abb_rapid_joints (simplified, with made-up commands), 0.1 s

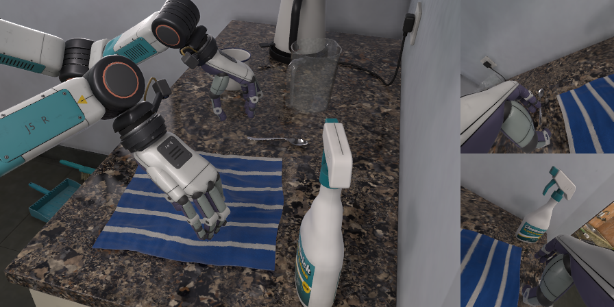R joints 91 18 -85 80 48 -84 84, 667 -16 109, 6 6 -100, 94 -34 3, 57, tips 15 12 122, 21 84 123, 4 84 123, -12 84 120, -28 85 106. L joints 55 33 -26 89 25 -92 43, 663 299 97, 6 -6 -100, -91 -42 -3, 43, tips 15 -17 122, 21 -75 123, 4 -75 123, -12 -76 120, -28 -79 107. Torso joints 377. Camera 815 -490 574, -17 79 -59, 98 21 1
T_ROB_R: MoveAbsJ [91.0,17.9,-84.7,80.3,48.3,-84.3,84.0], v10, fine, tool0;
T_ROB_R: g_MoveTo 56.8;
T_ROB_R: Set_thumb [15.5,12.2,121.7];
T_ROB_R: Set_index [20.7,84.3,123.4];
T_ROB_R: Set_middle [4.1,83.6,123.0];
T_ROB_R: Set_ring [-12.4,84.1,119.7];
T_ROB_R: Set_little [-27.6,84.8,105.6];
T_ROB_L: MoveAbsJ [55.1,33.4,-25.6,89.0,24.5,-92.1,42.9], v10, fine, tool0;
T_ROB_L: g_MoveTo 42.8;
T_ROB_L: Set_thumb [15.2,-17.2,121.8];
T_ROB_L: Set_index [21.2,-75.3,123.0];
T_ROB_L: Set_middle [4.1,-74.8,122.8];
T_ROB_L: Set_ring [-12.4,-76.2,119.7];
T_ROB_L: Set_little [-27.9,-79.1,106.9];
Set_torso [377.3];

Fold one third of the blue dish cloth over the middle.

T_ROB_R: MoveAbsJ [89.3,10.8,-85.6,66.8,46.0,-80.1,84.1], v600, fine, tool0;
T_ROB_R: g_MoveTo 44.0;
T_ROB_R: Set_thumb [15.5,26.2,119.7];
T_ROB_R: Set_index [20.7,80.3,123.4];
T_ROB_R: Set_middle [4.1,78.6,122.0];
T_ROB_R: Set_ring [-12.4,83.9,119.7];
T_ROB_R: Set_little [-27.5,84.9,106.0];
T_ROB_L: MoveAbsJ [56.9,27.0,-26.6,80.4,17.1,-88.9,46.3], v400, fine, tool0;
T_ROB_L: g_MoveTo 20.0;
T_ROB_L: Set_thumb [17.1,-38.2,116.8];
T_ROB_L: Set_index [20.2,-64.3,122.0];
T_ROB_L: Set_middle [4.1,-69.8,121.8];
T_ROB_L: Set_ring [-12.4,-76.0,119.7];
T_ROB_L: Set_little [-27.8,-77.4,106.9];
Set_torso [378.4];
